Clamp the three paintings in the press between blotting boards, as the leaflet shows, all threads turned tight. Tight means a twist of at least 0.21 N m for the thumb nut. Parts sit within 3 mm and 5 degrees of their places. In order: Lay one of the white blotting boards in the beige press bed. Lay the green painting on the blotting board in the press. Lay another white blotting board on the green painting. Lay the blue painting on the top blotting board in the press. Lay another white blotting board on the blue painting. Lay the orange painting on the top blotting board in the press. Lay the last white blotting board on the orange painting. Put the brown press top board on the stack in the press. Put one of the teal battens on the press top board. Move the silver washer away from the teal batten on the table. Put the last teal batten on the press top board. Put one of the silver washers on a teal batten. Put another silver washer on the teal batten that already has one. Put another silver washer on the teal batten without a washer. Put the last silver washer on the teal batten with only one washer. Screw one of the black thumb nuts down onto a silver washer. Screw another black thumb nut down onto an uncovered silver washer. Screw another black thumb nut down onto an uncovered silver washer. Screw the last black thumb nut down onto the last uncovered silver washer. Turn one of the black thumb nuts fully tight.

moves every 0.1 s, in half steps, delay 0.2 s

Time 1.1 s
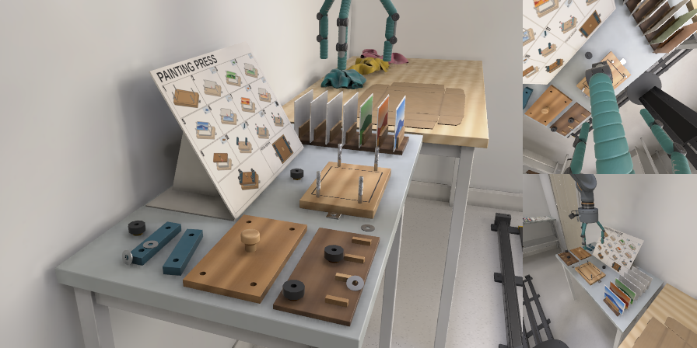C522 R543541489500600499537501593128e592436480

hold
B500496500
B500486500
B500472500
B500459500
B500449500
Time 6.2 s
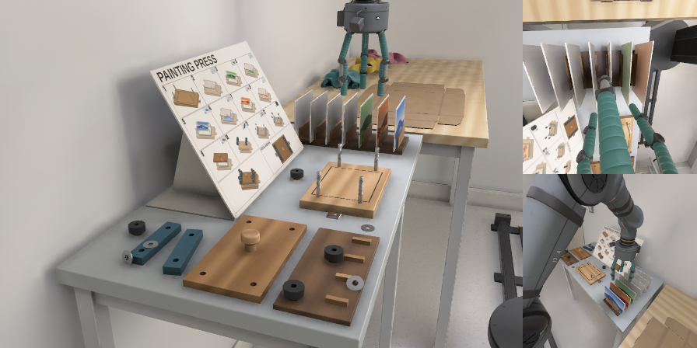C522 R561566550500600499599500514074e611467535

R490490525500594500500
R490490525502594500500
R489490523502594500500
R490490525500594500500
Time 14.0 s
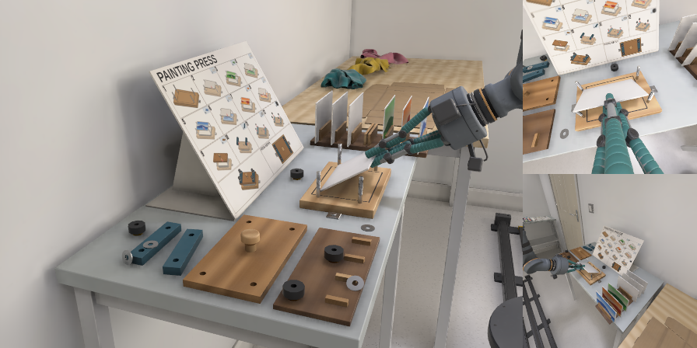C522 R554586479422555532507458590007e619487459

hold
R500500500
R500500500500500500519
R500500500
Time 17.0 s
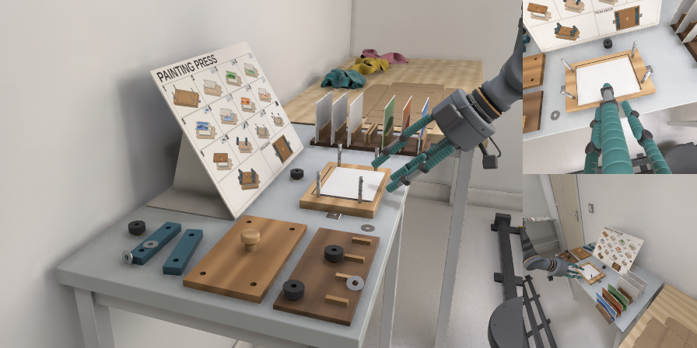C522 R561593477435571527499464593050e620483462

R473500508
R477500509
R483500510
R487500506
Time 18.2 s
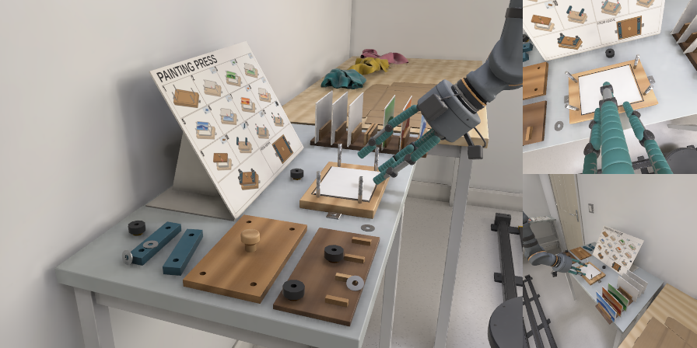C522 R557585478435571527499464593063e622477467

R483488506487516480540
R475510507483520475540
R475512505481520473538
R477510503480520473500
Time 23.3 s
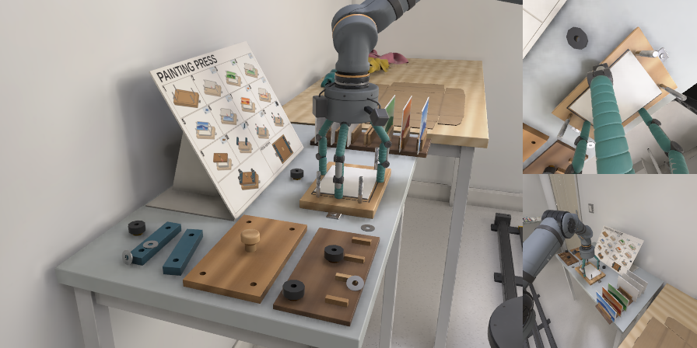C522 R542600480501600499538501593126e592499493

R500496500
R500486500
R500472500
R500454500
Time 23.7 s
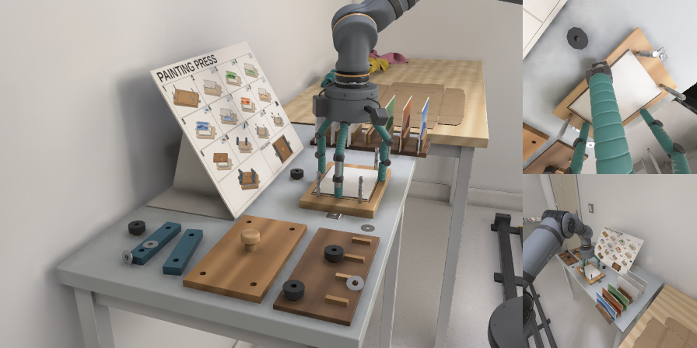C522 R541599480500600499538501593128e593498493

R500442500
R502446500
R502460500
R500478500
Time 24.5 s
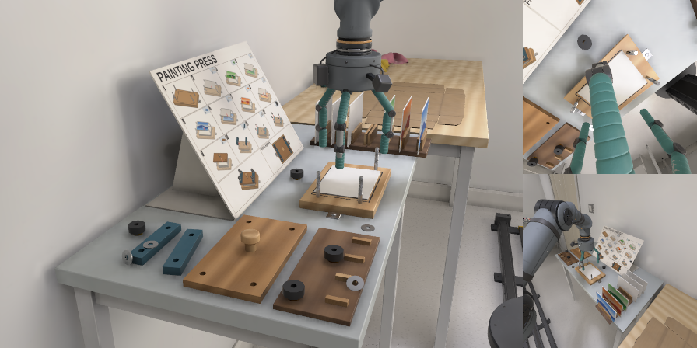C522 R542585480500600499538501593128e595491494

R502538500
R502548500
R500548500
R500544500
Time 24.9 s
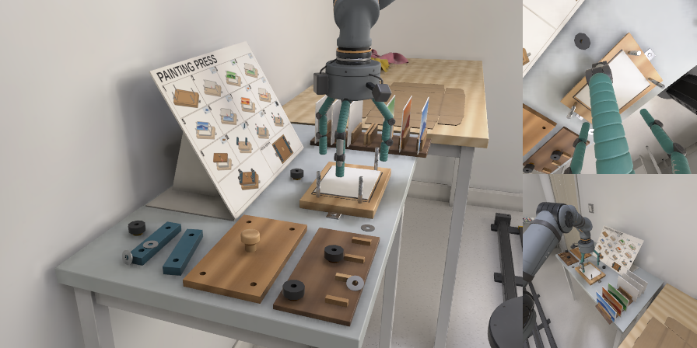C522 R542592480501600499538500593128e594494494

R500536500
R500526500
R500518500
R500510500
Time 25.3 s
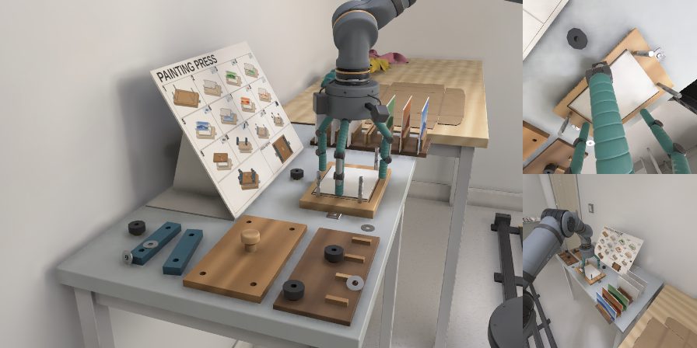C522 R542599480501600499538500593128e592499493

hold
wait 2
R498502500500500500490
hold
hold
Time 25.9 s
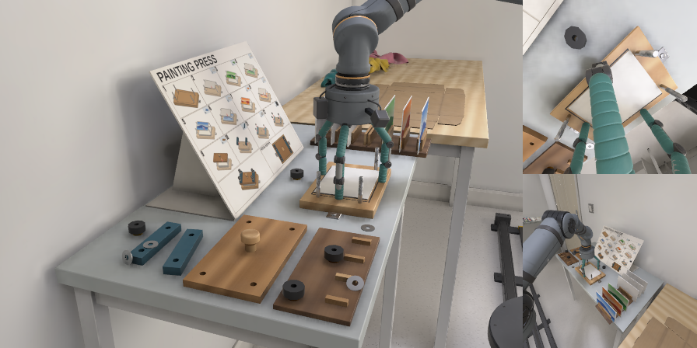C522 R542601480501600499538500593128e592499493

R500504500
hold
hold
hold
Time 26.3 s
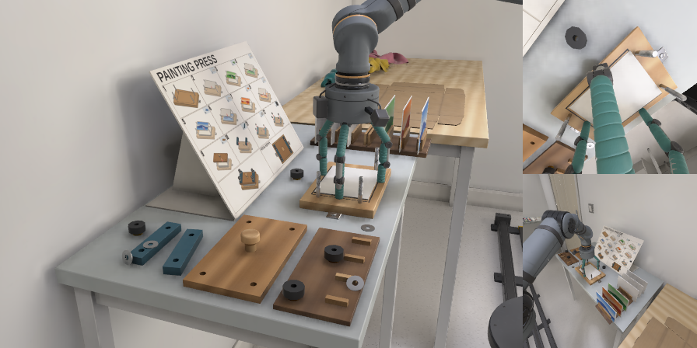C522 R542600480501600499538501593122e592499493

hold
R499494496
R499484492
R499484494
R500492498
hold
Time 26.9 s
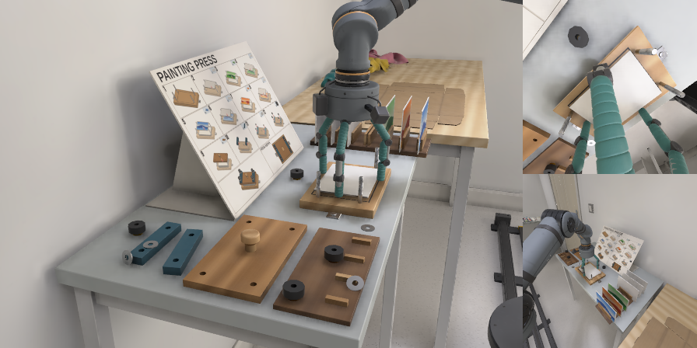C522 R542598479501600499538500593122e593498493

hold
R498508500
R498516500
hold
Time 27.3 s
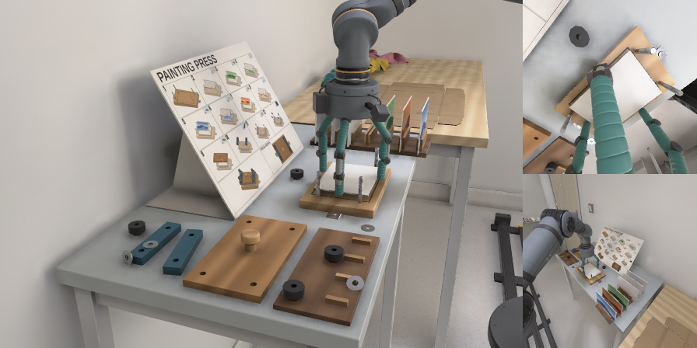C522 R542598479501600499538500593122e593498493

hold
hold
R500500500
R500502500500500500510
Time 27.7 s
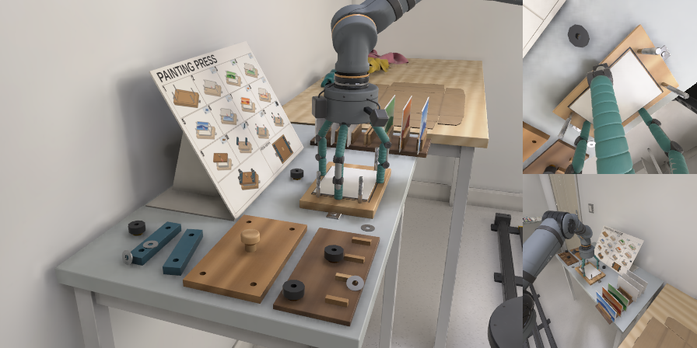C522 R541600479501600499538501593122e592500493

hold
hold
hold
R500498500
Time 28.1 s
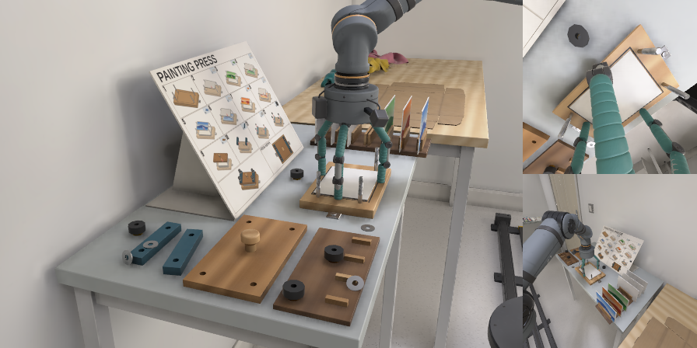C522 R541600479501600499538501593127e592500493

R500486500
R500470500
R500452500
R502444500
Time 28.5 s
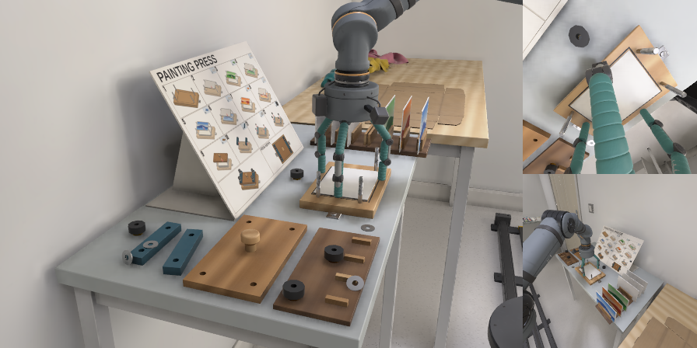C522 R541598479500600499538501593128e592499493

R500446502
R500458502
R500478500
hold
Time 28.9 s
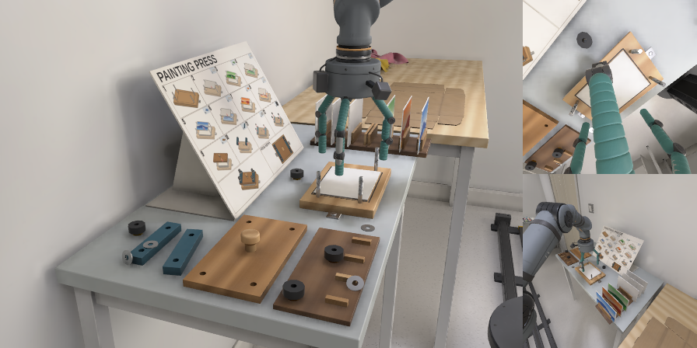C522 R541586480500600499538501593128e595492494

hold
hold
R503478506500508500460
R508456515500516500460
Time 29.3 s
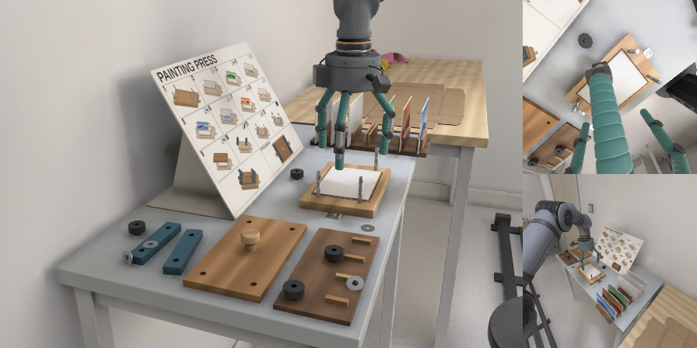C522 R541585479501600499538501593128e595492494

R522444543500518500460
R536444574500518500460
R544446593498516500460
R549450596496514499460
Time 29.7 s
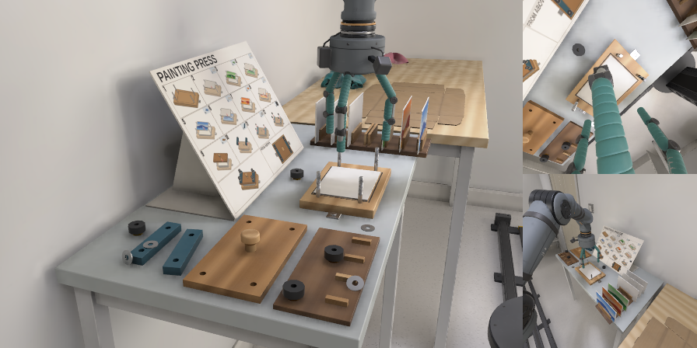C522 R545575488500600499549501587109e600481500

R551460598488514500460
R551468600479514503460e551446582
R550476604469514506460e551456596
R551482602459512506463e545468609
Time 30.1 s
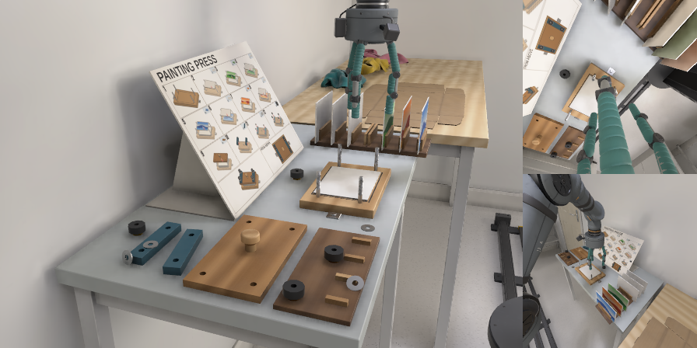C522 R556566509497599490558510581073e612466515

R551490602452510510500
R551494602446510511500
R549496600444510512500
R547496601442510514500
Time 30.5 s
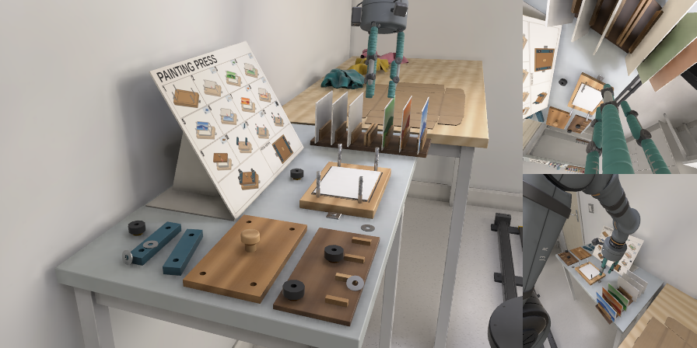C522 R567563530487590459562540567037e620462541

R549496602440510514500
R548496604439510516500
R548496604441510516500
R551498602441510516500
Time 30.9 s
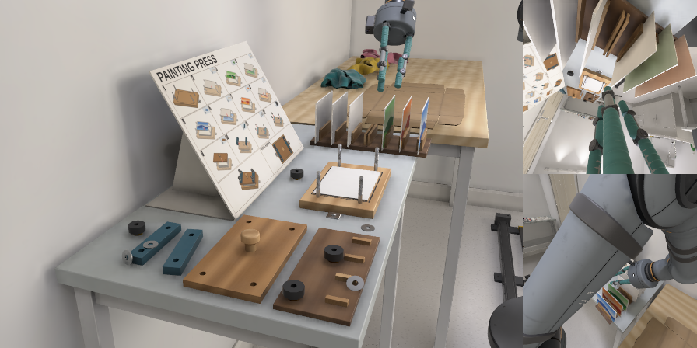C522 R577561552473563427560570538036e624472576

R549510596443510514500
R543526587448508513500
R530552563462506509500
R517576535477504507500
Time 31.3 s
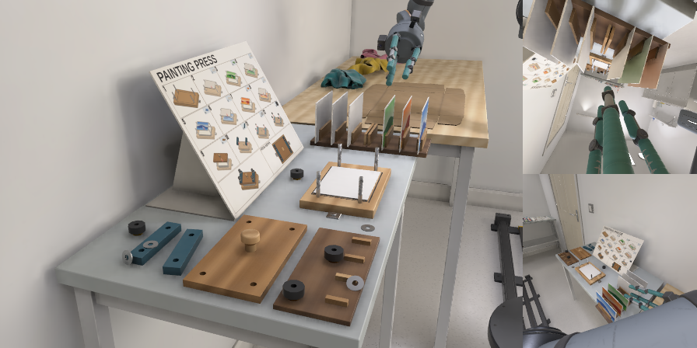C522 R587563574462525411552585501036e632497609

R505586507490502503500
R497586494
R495574489
R497556494
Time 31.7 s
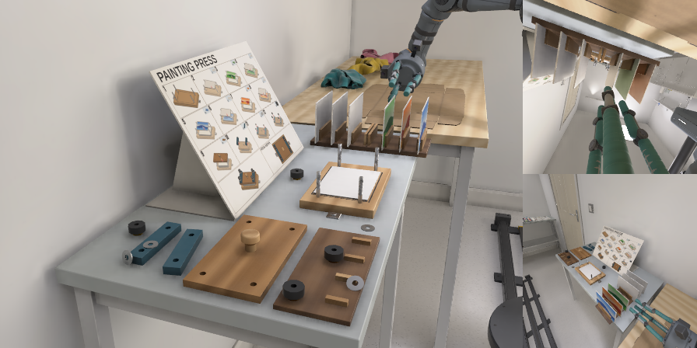C522 R589580578460513409549586490036e634521616

R498530498
hold
hold
R500500498
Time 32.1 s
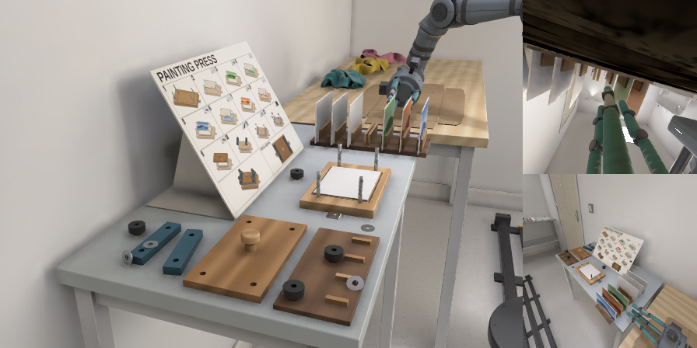C522 R589587577460513410550586491036e633528616

R500502498500500500500
hold
hold
R492502485
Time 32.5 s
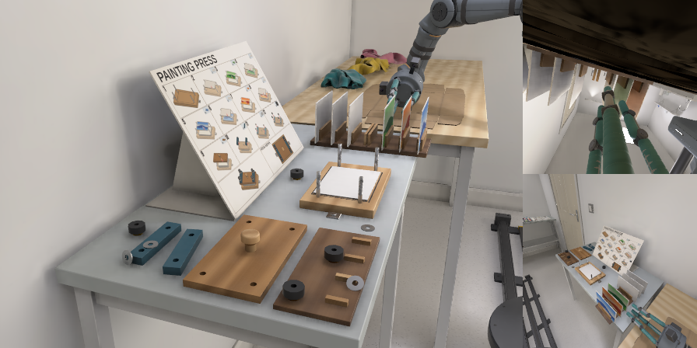C522 R589588577459514410550586491036e633528616

R486504472
R483504465
R486504470
R493504481
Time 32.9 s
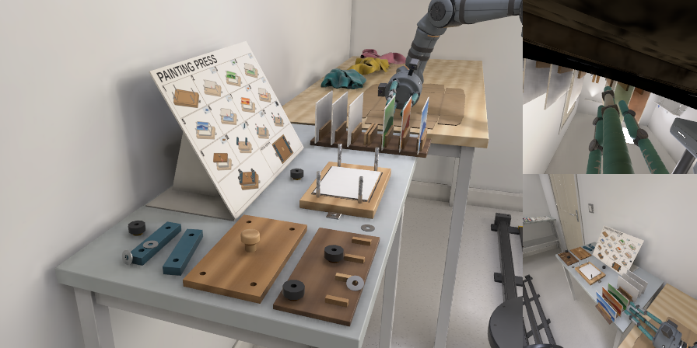C522 R587588573460514410550586491036e631527614

hold
hold
hold
R500500500500500500464
hold
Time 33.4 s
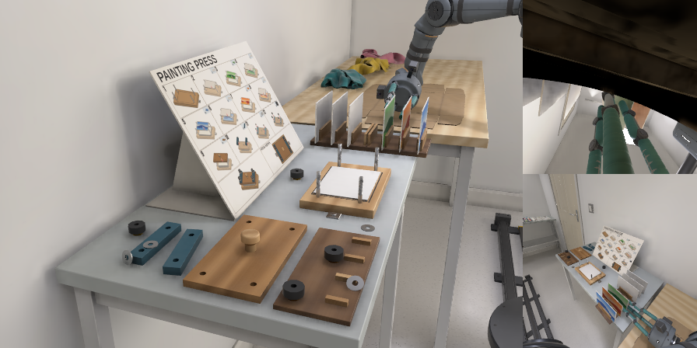C522 R585589570459514410550586491036e629526612

hold
hold
hold
hold
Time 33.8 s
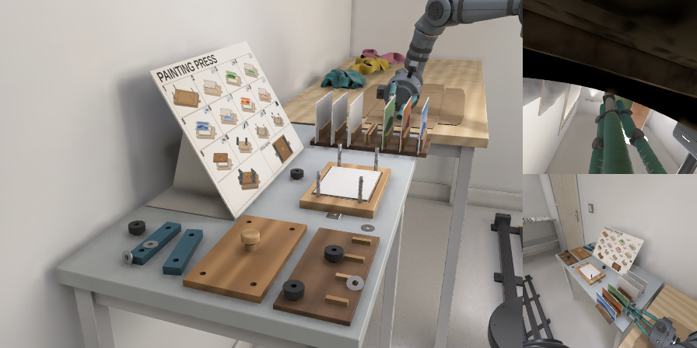C522 R585589570459514410550586491015e629526612

hold
hold
hold
hold
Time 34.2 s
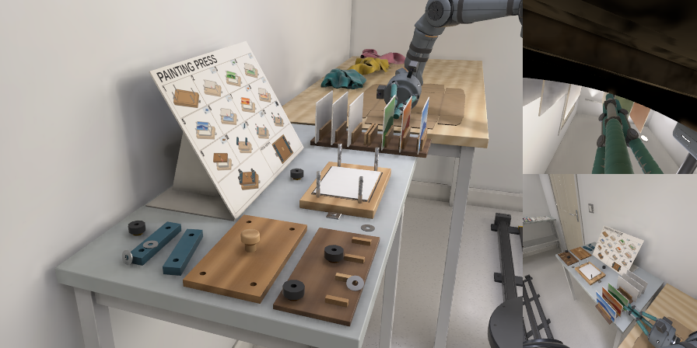C522 R585589570459514410550586491005e629526612

R500496500
R500474500
R500448500
R500418498
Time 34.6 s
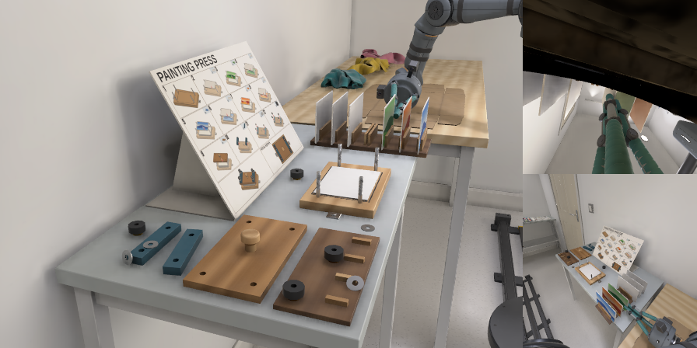C522 R585587570459514410550586491005e629524612

R499396496498500500500
R494388487497502494500
R486392472498504484500
R470418441496510467500
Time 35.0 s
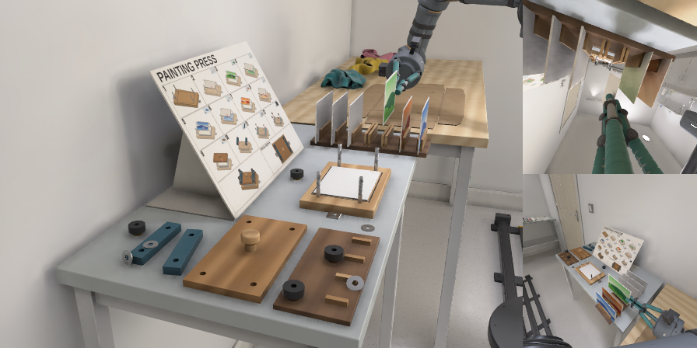C522 R585570569458515410551586491005e629510611

R455450413497518451500
R448484396498522441500
R446504394500522439500
R446512396499522437500
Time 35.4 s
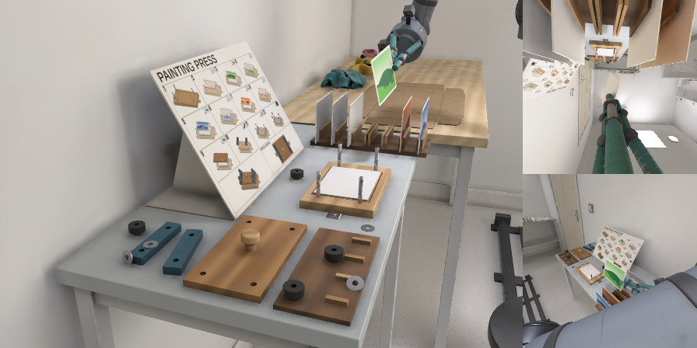C522 R576555552455529415575564482005e626482592

R448514396499524437500
R448514396501524437500
R448514394501524437500
R448512394501524437500
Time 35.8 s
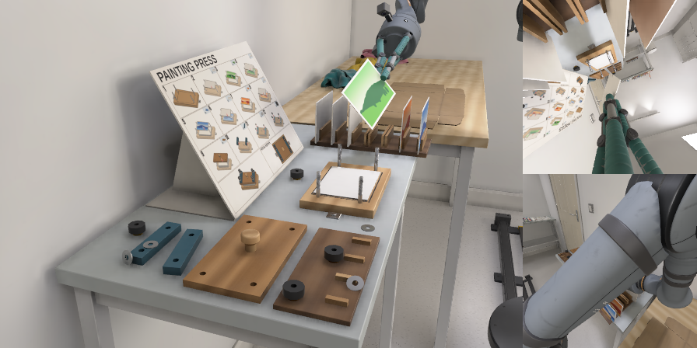C522 R565558530459548422591524467005e618472567

R448512394501524437500
R448512394501526437500
R450514396500526439500
R456524409499522447500
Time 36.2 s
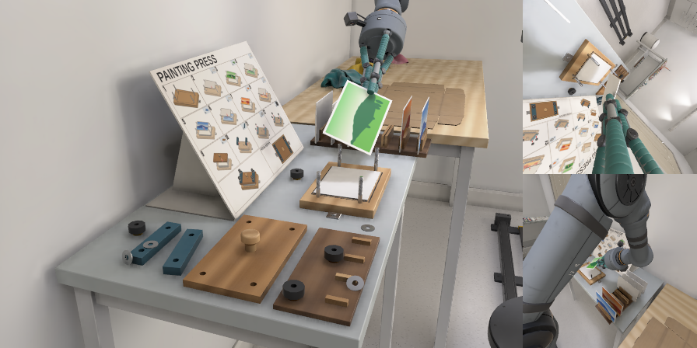C522 R554561507474564427586481452005e610470545

R465536429500518458500
R479544461499512476500
R493542489
R501526504
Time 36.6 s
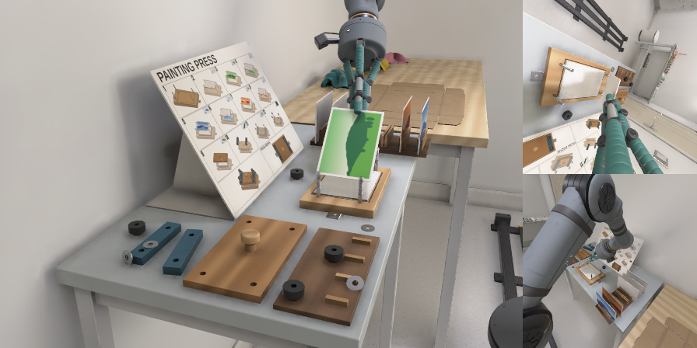C522 R546568491486570430570457443005e600478533

R503510505
hold
R500500500500500498500
hold
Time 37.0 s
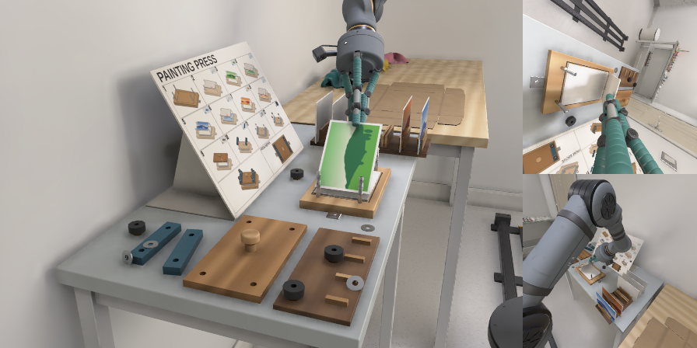C522 R546571491485570430569457443005e599479534

hold
R500508500500500502500
R500514500
R500512500
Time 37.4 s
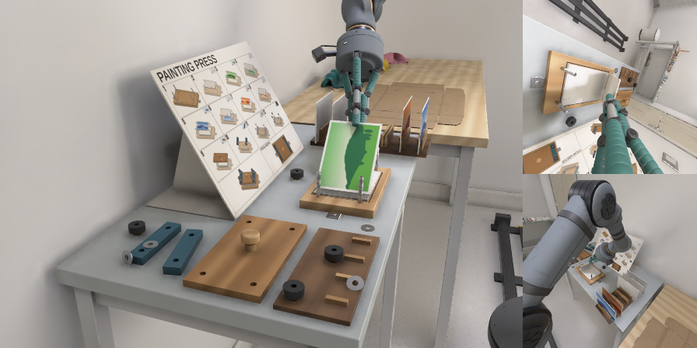C522 R546572491486570430569456443005e599480534

hold
hold
hold
R500500500500500500520
hold
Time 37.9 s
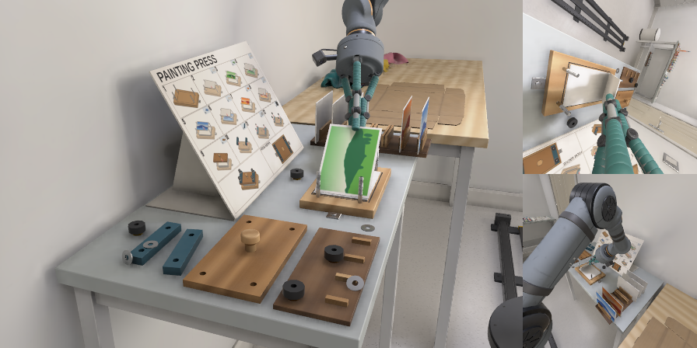C522 R546573491485570430569456443005e598481534

hold
hold
hold
hold
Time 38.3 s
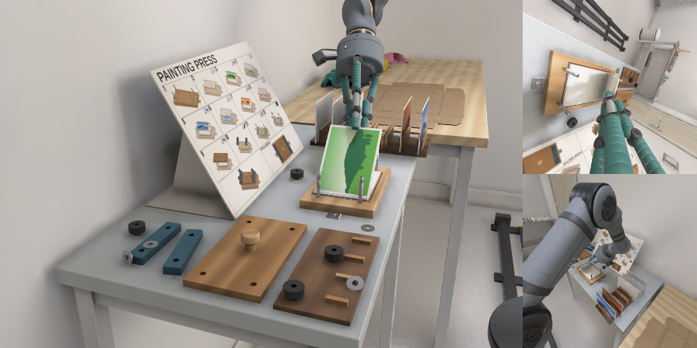C522 R546573491485570430569456443025e598481534

R501510508
R507528521502502502500
R511548534503506506500
R515560536503508506500
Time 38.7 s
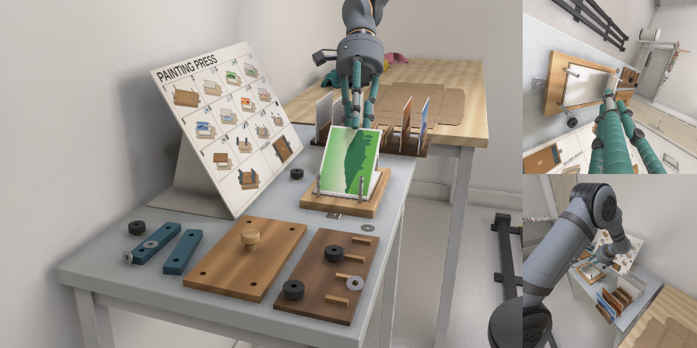C522 R547575492485570430569457442026e598482535

R514562532503508506500
R509556521503506506500
R506546515503506506500
R506536515503506505500
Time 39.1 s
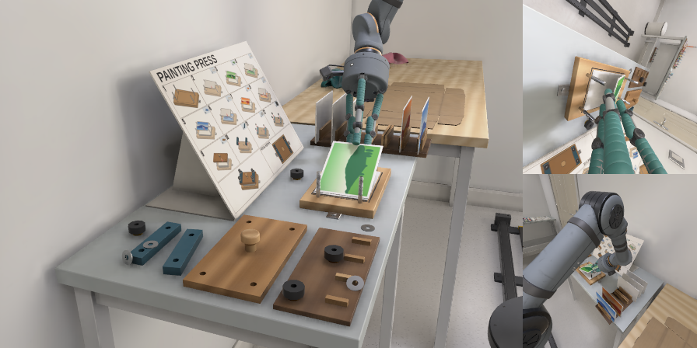C522 R549587499478570432568461438025e596486540

R506524517508504503500
R506510515512504498500
R503502508528502490500
R503502505545500482500
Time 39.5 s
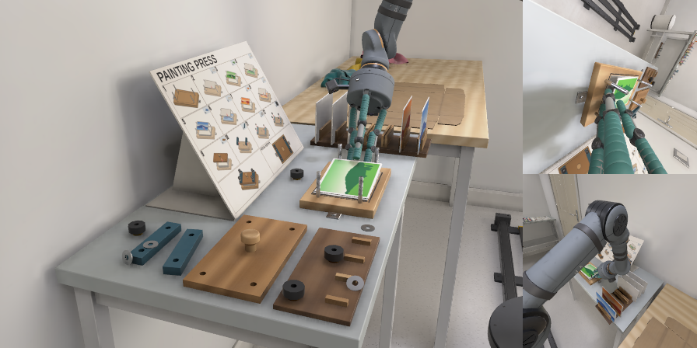C522 R551594503474572436567466434026e596488540

R500502500554500477500
R496504497556500477500
R494506499549500483500
R494508499538500489500
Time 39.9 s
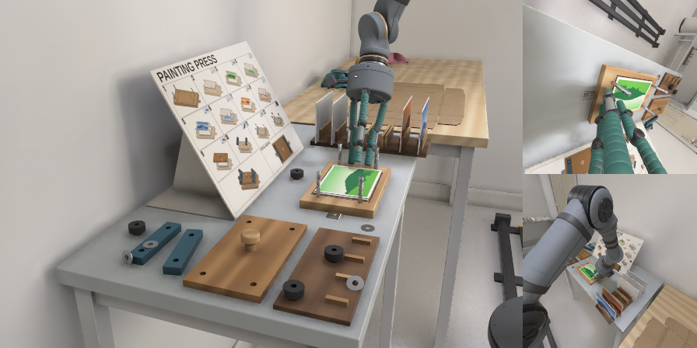C522 R552595503485591461563478425026e598480525

R496506501523500493500
R498504500511500495500
hold
R497500492502500500500
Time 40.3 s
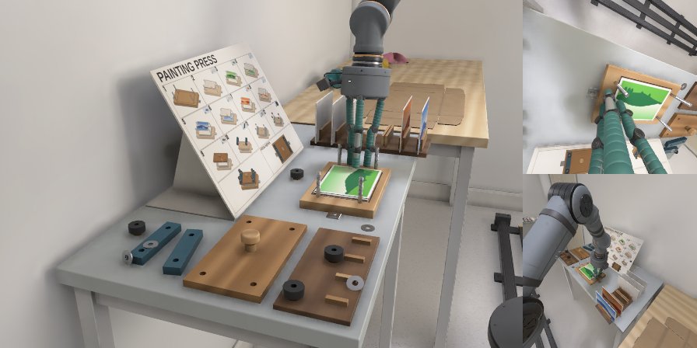C522 R551596503493598482562490422026e597481516

R496498485
R494500483
R495500489
hold
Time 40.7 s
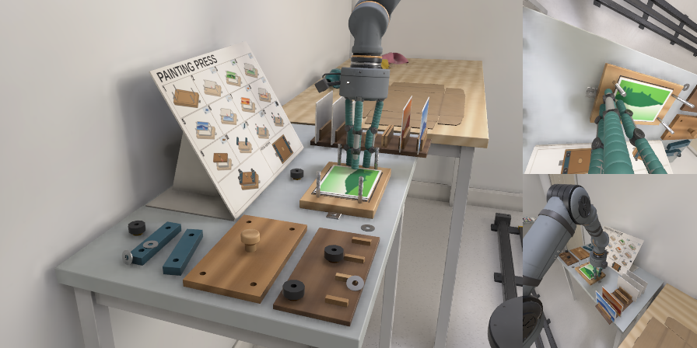C522 R550596501493598484562491422026e597482513

hold
R500476500500502500500
R500448502500504500500
R499416510500506500500
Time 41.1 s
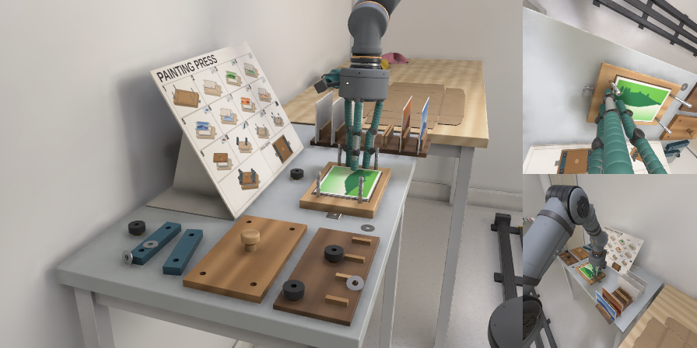C522 R550596500494598484562491422025e598481513

R497402524502508498500
R492414557504512499500
R488436589506518499500
R482456613506522499500
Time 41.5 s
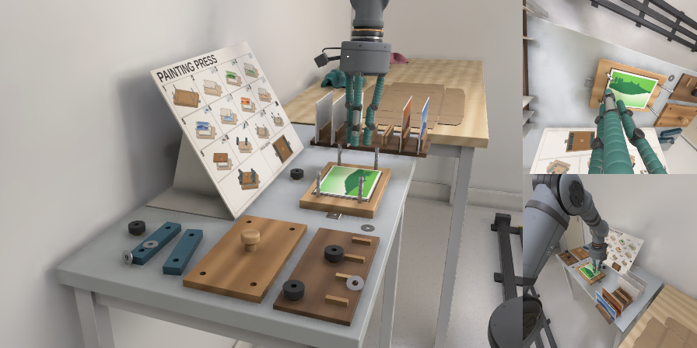C522 R549580502493599484559492419026e603474514

R482470619508524497500
R483478621508526497500
R484480619506528497500
R483486621505528495500
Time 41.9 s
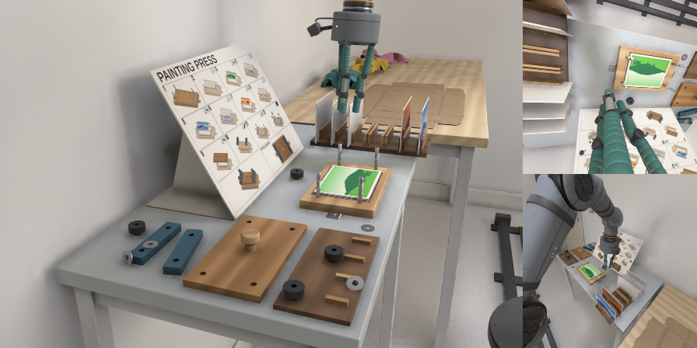C522 R546569527492599491544496410026e605472528

R481492621505526493500
R482502617505526491500
R485506607505524493500
R488508585505520495500
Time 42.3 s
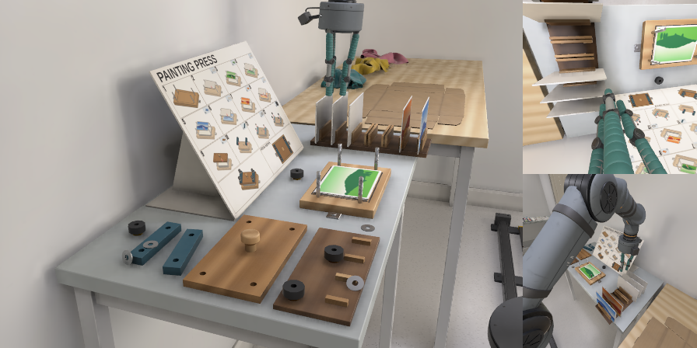C522 R542566553495600496525497403026e600480542

R492506557503514496500
R494504527
R497500510502502500500
hold
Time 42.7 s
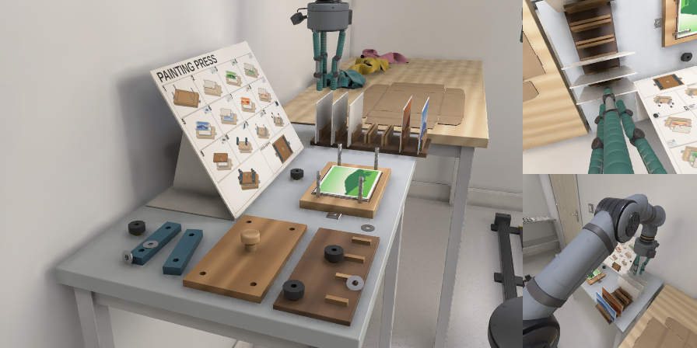C522 R541568568499600498512498401026e596488550

hold
hold
hold
R500518498
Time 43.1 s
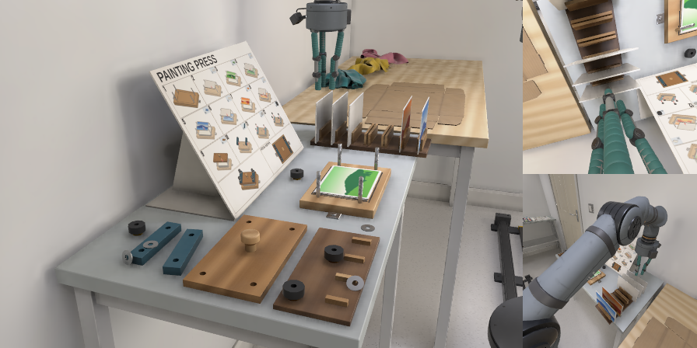C522 R540568569499600499511499401026e596489550

R499534496
R498542498
R498536500500498500500
R500522498
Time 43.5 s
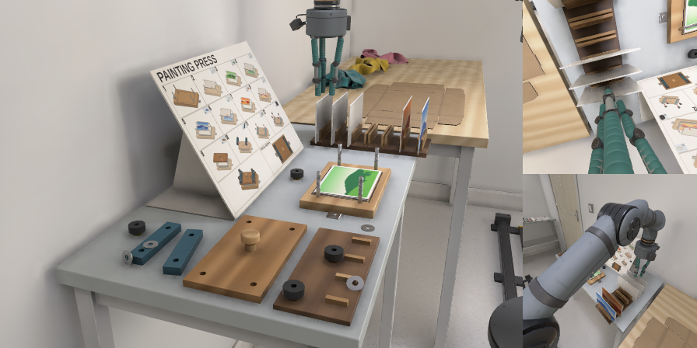C522 R540573569500600499511499401026e595490550

R500506498500500500500
R500500500
hold
R500500502500500500474
